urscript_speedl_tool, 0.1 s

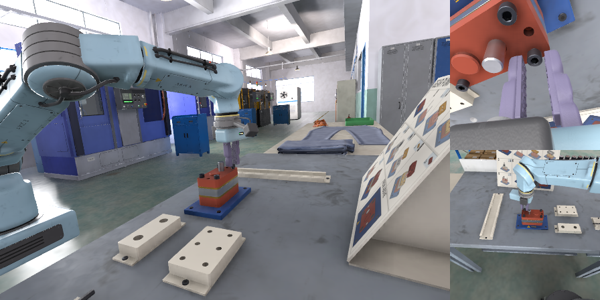R 3 138 593, 0 100 0, 69 0 72, 17. Camera 237, -1 18 98, 100 8 0

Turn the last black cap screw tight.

speedl(in_tool([0.002, 0.008, 0.008, 0.00, 0.00, -0.29]), a=5)
rq_move(196)
